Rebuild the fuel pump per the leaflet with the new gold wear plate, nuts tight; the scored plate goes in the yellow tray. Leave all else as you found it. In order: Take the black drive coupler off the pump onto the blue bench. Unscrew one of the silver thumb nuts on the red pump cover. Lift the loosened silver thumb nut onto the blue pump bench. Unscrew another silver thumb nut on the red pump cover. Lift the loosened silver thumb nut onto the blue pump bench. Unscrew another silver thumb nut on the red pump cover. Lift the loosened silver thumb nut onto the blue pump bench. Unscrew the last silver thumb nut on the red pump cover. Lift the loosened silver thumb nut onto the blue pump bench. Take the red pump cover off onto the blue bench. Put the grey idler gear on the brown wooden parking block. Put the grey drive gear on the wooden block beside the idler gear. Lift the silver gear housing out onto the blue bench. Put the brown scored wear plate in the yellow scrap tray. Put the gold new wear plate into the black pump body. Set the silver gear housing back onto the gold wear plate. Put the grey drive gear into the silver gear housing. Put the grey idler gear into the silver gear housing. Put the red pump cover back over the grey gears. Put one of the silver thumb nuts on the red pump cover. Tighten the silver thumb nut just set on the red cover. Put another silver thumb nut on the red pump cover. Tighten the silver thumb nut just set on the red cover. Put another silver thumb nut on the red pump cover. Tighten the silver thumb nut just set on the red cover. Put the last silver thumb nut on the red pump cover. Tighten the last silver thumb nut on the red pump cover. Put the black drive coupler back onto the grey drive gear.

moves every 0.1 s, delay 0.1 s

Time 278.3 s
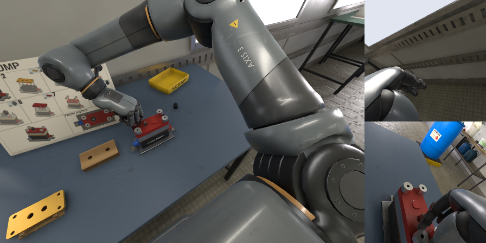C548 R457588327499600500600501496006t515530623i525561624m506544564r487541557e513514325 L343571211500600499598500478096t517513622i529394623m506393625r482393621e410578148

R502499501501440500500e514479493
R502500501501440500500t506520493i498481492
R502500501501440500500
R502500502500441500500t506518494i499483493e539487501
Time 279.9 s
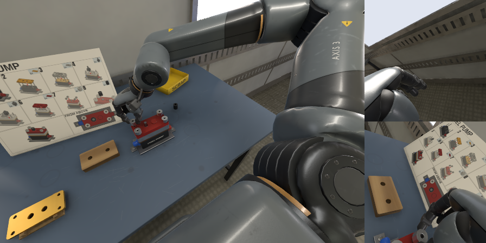C548 R456587329501600500406501534006t516531623i525561624m506545563r486543556e565516327 L343571211500600499598500478096t517513622i529394623m506393625r482393621e410578148

R500496500500506500500
Rt506522492
hold
hold
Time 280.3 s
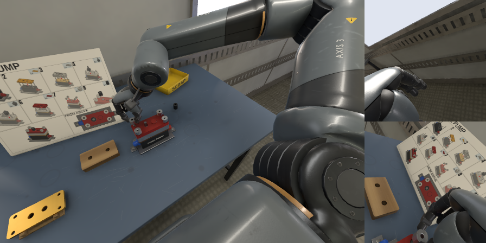C548 R456585329501600500409501540006t516531623i525561624m506545563r486543556e564515326 L343571211500600499598500478096t517513622i529394623m506393625r482393621e410578148

R500493500500506501500
R501486500500513501500
R502481501500520500500
R505481503500526499500
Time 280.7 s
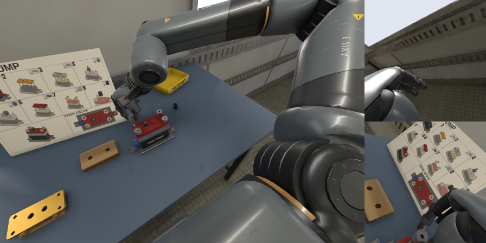C548 R457582329500600500415500552006t516531623i525561624m506545563r486543556e564513325 L343571211500600499598500478096t517513622i529394623m506393625r482393621e410578148

R511487508500534499500e492482492
R518494514500541500500e490483492
R525501519501547500500e487486494
R529505522501551499500e483489498
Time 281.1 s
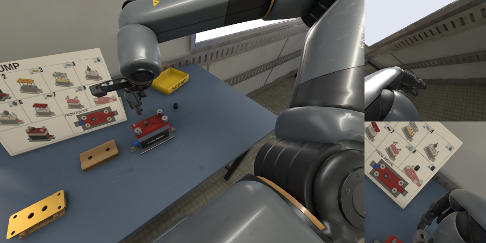C548 R463577333499600499453500588006t516531623i525561624m506545563r486543556e561506322 L343571211500600499598500478096t517513622i529394623m506393625r482393621e410578148

R531505524501554499500e479491500
R531505525500554499500e478494502
R531506524500554499500t507522493i498479491e479498504
R532508524500555499500e480503507
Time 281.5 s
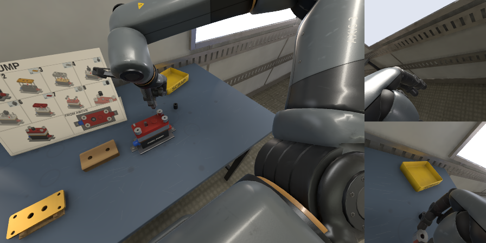C548 R476579344499600500531501595006t516531623i525561624m506545563r486543556e554503322 L343571211500600499598500478096t517513622i529394623m506393625r482393621e410578148

R531512523500553499500e483507509
R530517523500552499500
R528523521500547499500t506521493i498480492
R524529518500541499500t506520493i498481492
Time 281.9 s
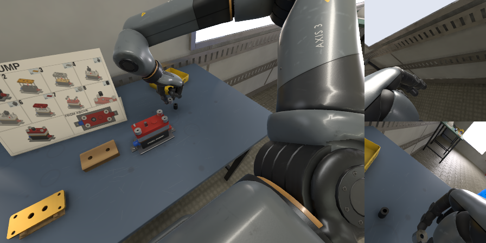C548 R489585353499600500589501546006t517530623i525561624m506545563r486543556e548506326 L343571211500600499598500478096t517513622i529394623m506393625r482393621e410578148

R518536514500531499500
R512541510500521499500t505519494i498482493
R507542505501512500500e490517509
R503539502501506500500t504514496i499486495
